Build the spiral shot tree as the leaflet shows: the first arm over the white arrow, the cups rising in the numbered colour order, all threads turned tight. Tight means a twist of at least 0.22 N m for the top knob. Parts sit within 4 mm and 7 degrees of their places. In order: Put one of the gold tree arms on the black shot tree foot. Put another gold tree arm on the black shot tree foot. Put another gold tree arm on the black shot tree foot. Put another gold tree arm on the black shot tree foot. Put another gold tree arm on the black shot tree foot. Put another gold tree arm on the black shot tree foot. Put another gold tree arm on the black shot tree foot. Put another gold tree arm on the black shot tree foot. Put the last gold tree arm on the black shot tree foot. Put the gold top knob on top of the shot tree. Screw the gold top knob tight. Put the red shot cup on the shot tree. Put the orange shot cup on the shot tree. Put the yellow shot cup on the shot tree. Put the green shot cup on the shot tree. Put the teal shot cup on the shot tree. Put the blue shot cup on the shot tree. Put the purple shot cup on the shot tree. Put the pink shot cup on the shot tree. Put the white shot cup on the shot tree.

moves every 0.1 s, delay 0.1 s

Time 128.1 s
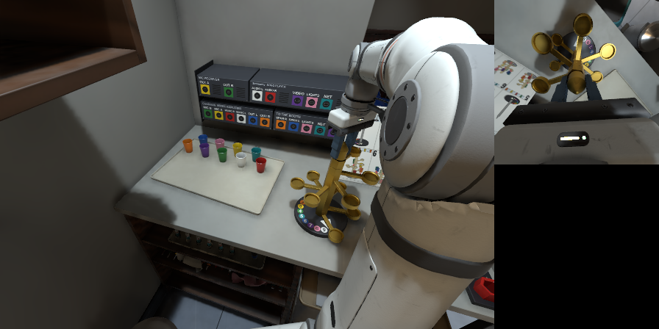C540 R565590369500600500404500473032e541519281 E494539

R500500500500554500500
R500500500500554500500
R500500500500554500500
R500500500500554500500
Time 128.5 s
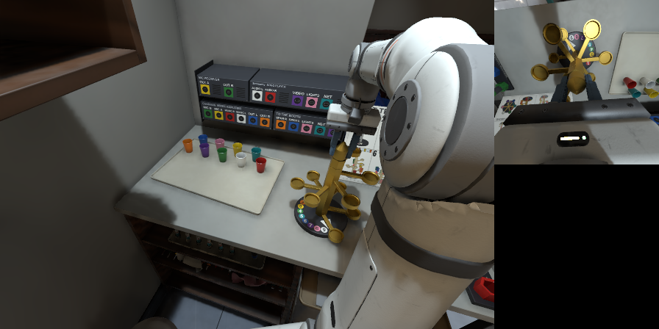C540 R565590369500600501412500548032e541519281 E494539

R500500500500554500500
R500500500500554500500
R500500500500554500500
R500500500500554500500
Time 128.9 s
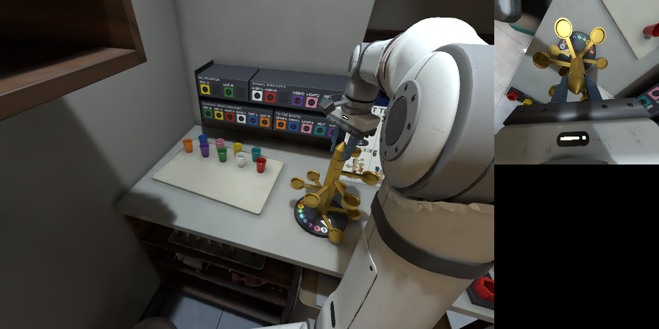C540 R565590369500600501471499596032e541519281 E494539

R500500500500554500500
R500500500500554500500
R500500500500554500500
R500500500500554500500
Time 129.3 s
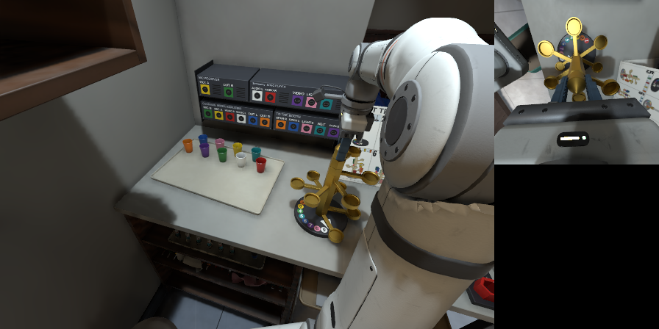C540 R565590369500600501546499589032e541519281 E494539

R500500500500555500500
R500500500500555500500
R500500500500554500500
R500500500500550500500
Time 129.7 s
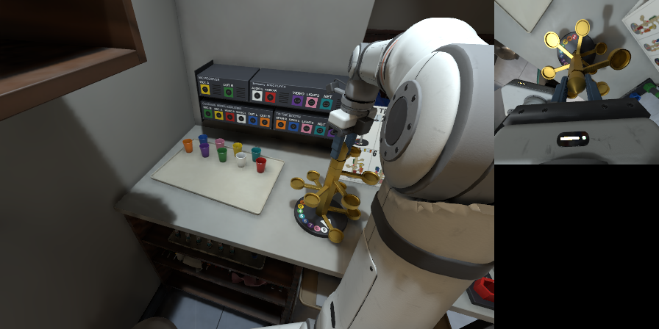C540 R565590369500600501595499531032e541519281 E494539

R500500500500532500500
R500500500500513500500
hold
hold
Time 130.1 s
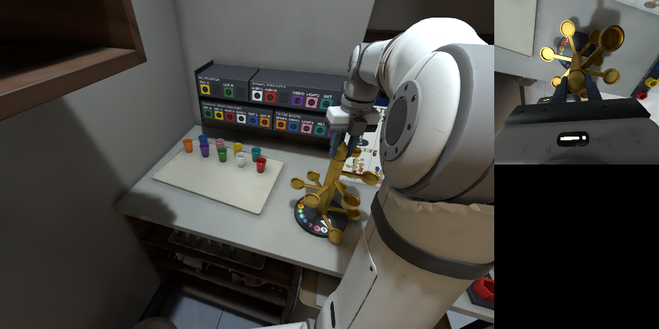C540 R565590369500600501600500502032e541519281 E494539

R500500500500500500510
R500500500500500500508
hold
hold
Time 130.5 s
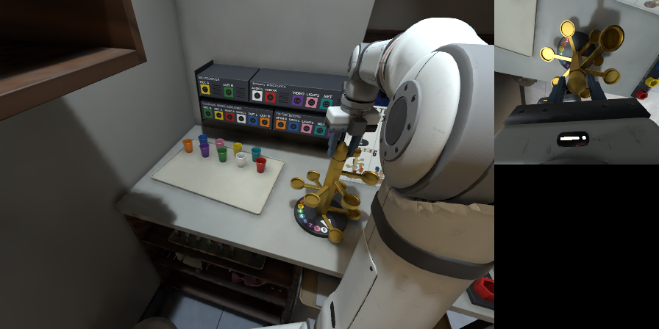C540 R565590369500600501600500502041e541519281 E494539

R500500500500496500500
R500500500500477500500
R500500500500457500500
R500500500500446500500
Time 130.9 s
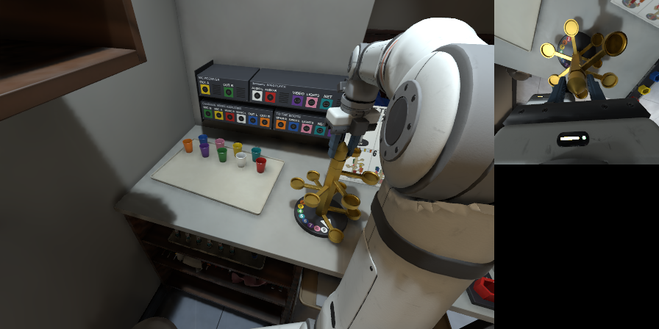C540 R565590369500600501597499523040e541519281 E494539

R500500500500444500500
R500500500499443500500
R500500500499443500500
R500500500500443500500
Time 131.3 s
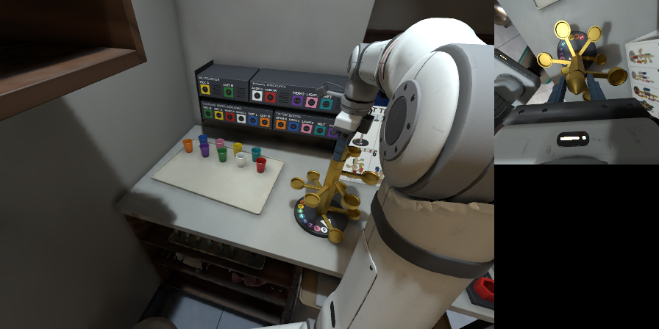C540 R565590369501600500541500591040e541519281 E494539

R500499500500443500500
R500499500500443500500
R500500500500443500500
R500500500500444501500
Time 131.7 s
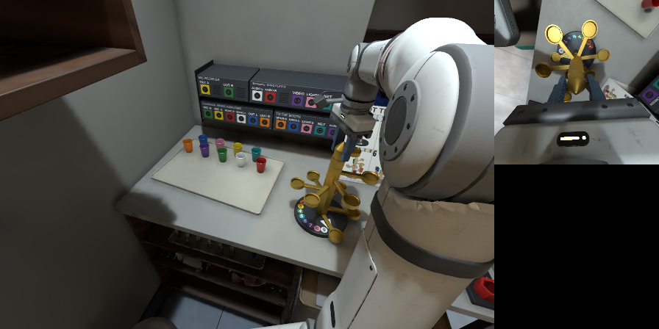C540 R565590369501600501462500592040e541519281 E494539

R500500500500444500500
R500500500500443500500
R500500500500443500500
R500499500499443500500
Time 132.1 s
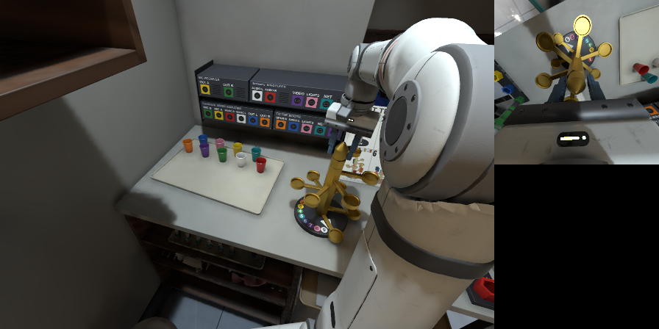C540 R565590369500600501411500545040e541519281 E494539

R500500500499443500500
R500500500500443500500
R500500499500444500500
R500500500500444500500
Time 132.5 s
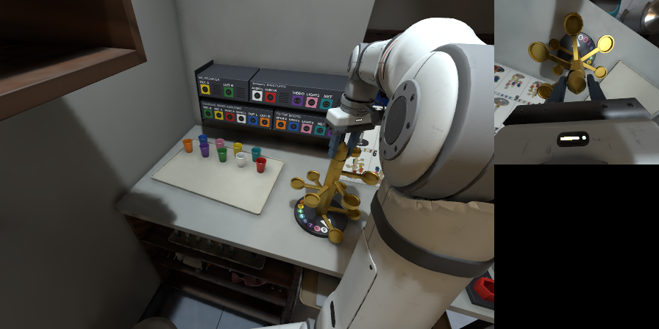C540 R565590369500600500410501457040e541519281 E494539

R500500500500443500500
R500500500500443500500
R500499499500443500500
R500500500500443500500
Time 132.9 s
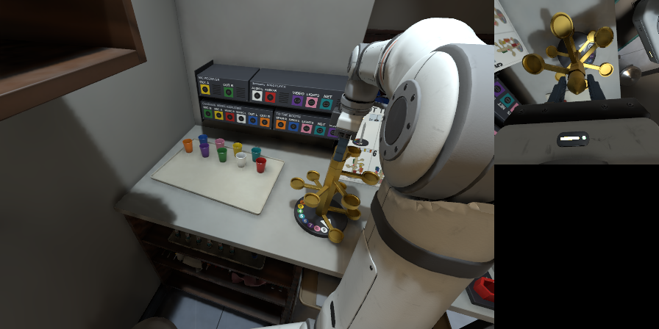C540 R565590369501600500470501405040e541519281 E494539

R500500500500443500500
R500500500500444500500
R500499500500444500500
R500500500500443500500
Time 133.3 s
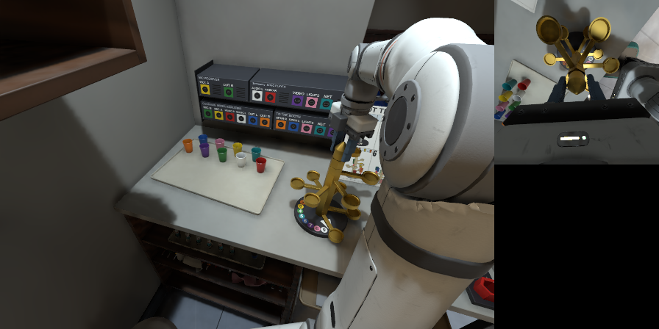C540 R565590369501600501548500412040e541519281 E494539

R500500500500447500500
R500500500500466500500
R500499500500486500500
hold
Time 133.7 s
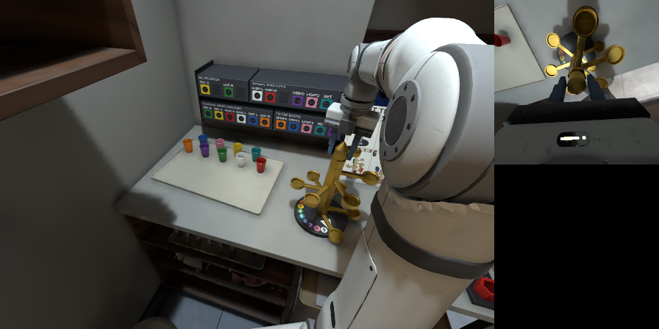C540 R565590369501600501585500447040e541519281 E494539

R500500500500500500460
hold
hold
hold
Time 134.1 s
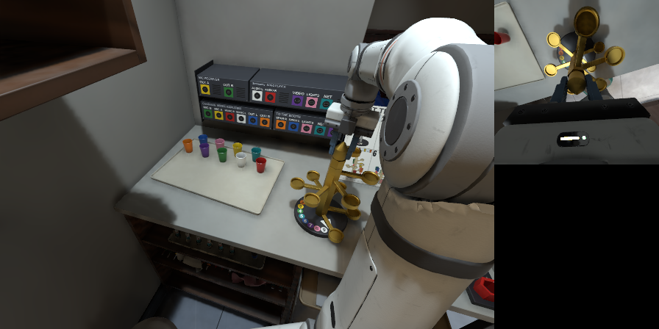C540 R565590369501600501585500448032e541519281 E494539

R500500500500504500500
R500500500500523500500
R500500500500544500500
R500500500500555500500
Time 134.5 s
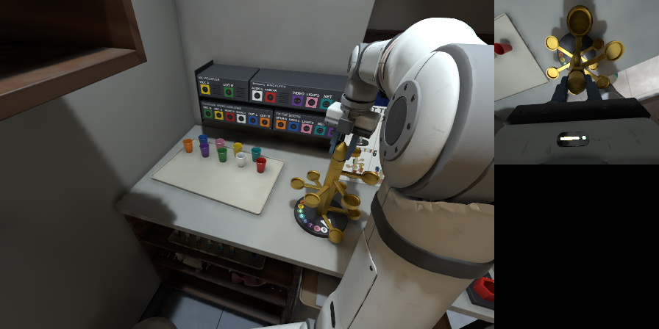C540 R565590369501600500565500424032e541519281 E494539

R500500500500556500500
R500500500500556500500
R500500500500557500500
R500500500500557500500
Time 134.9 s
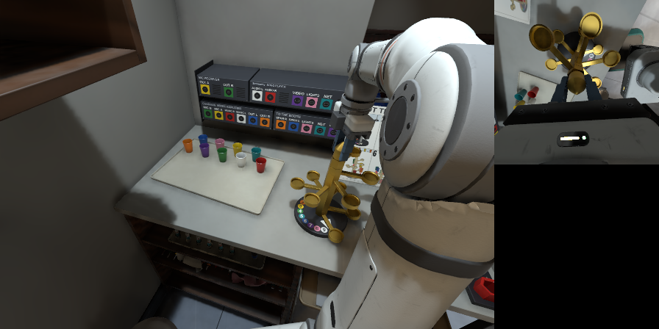C540 R565590369500600500490500401032e541519281 E494539

R500500500500557500500
R500500500500557500500
R500500500500557500500
R500500500500557500500
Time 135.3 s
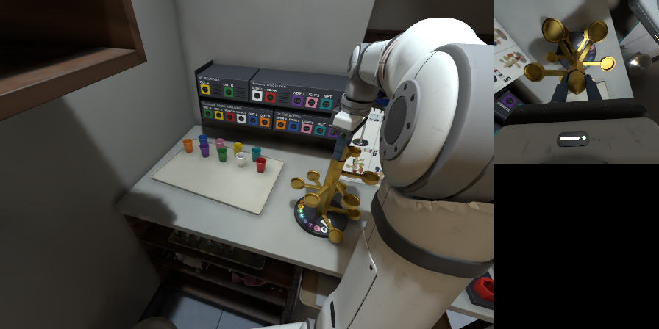C540 R565590369500600500420500440032e541519281 E494539

R500500500500557499500
R500500500500557499500
R500500500500556500500
R500500500500556499500
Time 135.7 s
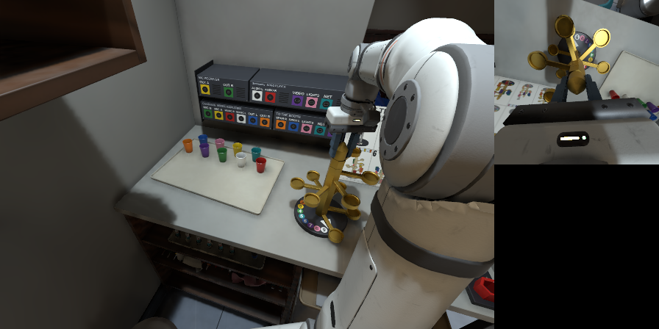C540 R565590369500600500401500516032e541519281 E494539

R500500500500557499500
R500500500500557499500
R500500500500557499500
R500500500500557499500
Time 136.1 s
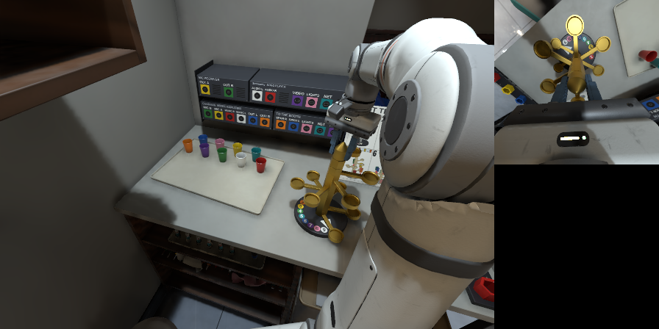C540 R565590369500600501444500583032e541519281 E494539

R500500500500557500500
R500500500500557500500
R500500500500557500500
R500500500500557500500
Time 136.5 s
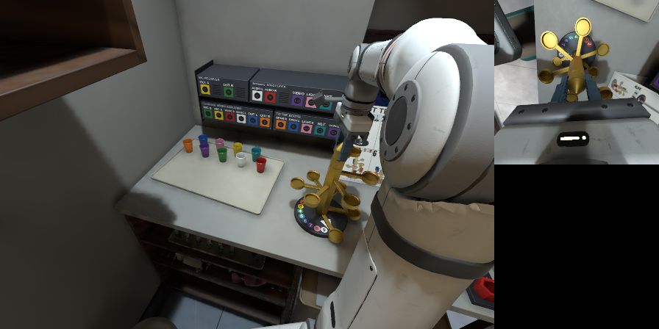C540 R565590369500600501522499597032e541519281 E494539

R500500500500556500500
R500500500500556500500
R500500500500557500500
R500500500500557500500
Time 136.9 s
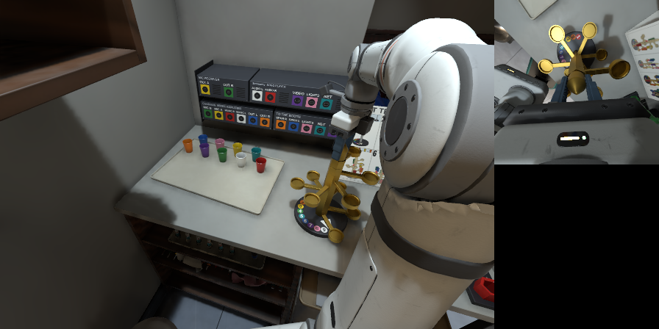C540 R565590369500600501586499551032e541519281 E494539

R500500500500553500500
R500500500500534500500
R500500500500514500500
hold
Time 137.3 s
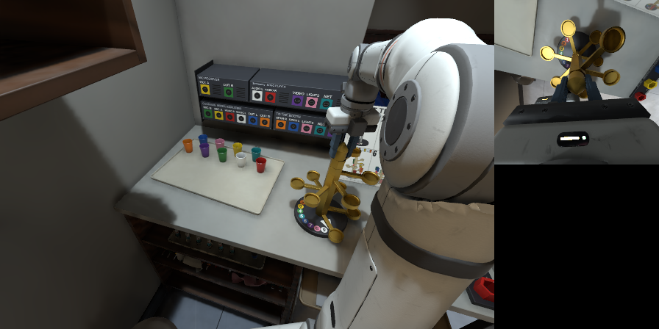C540 R565590369500600501600500503032e541519281 E494539

hold
R500500500500500500510
R500500500500500500508
hold
hold
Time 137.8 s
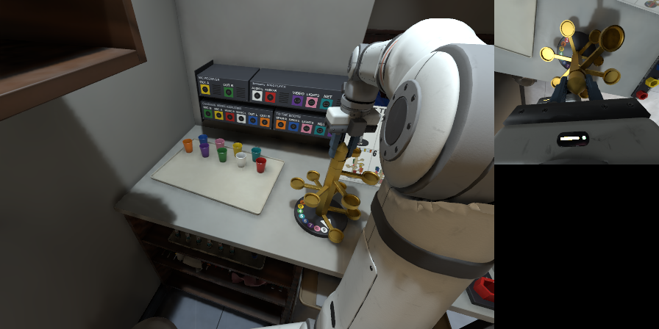C540 R565590369500600501600500502040e541519281 E494539

R500500500500496500500
R500500500500477500500
R500500500500457500500
R500500500500446500500
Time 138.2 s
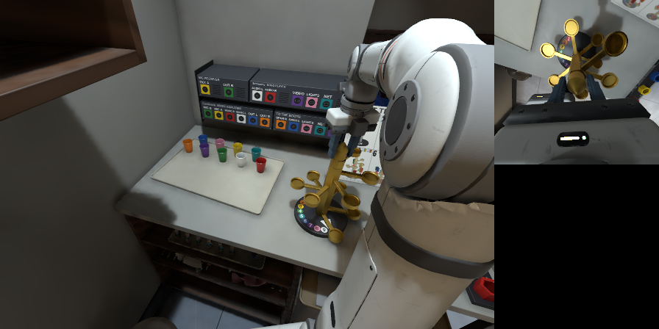C540 R565590369500600501597499523040e541519281 E494539

R500500500500443500500
R500500500500443500500
R500499500500443500500
R500499500500443500500
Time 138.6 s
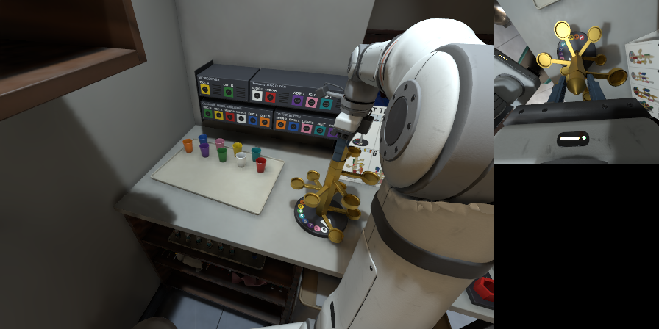C540 R565590369501600501550499586040e541519281 E494539

R500500500499444500500
R500500500499444500500
R500500500500443500500
R500500500500443500500
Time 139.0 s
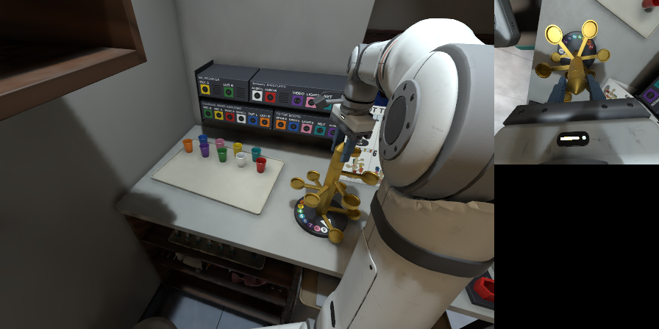C540 R565590369501600500462500592040e541519281 E494539

R500500500500443500500
R500500500500443500500
R500500500500443500500
R500499499499444500500
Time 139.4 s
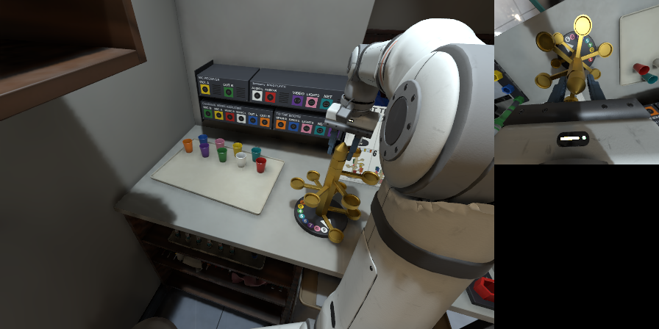C540 R565590369501600501407500536040e541519281 E494539

R500500500499444500500
R500500500500443500500
R500500500500443500500
R500499500500443500500
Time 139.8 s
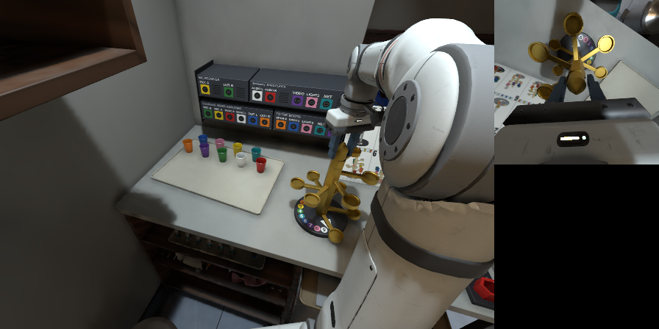C540 R565590369501600501410501457040e541519281 E494539

R500500500500443500500
R500500500500444500500
R500500500500444500500
R500500500500443500500
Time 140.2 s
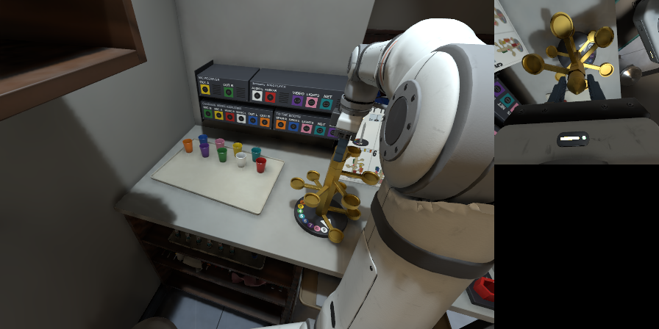C540 R565590369501600501469501405040e541519281 E494539

R500500500500443500500
R500499500500443500500
R500499500500443500500
R500500500500443500500
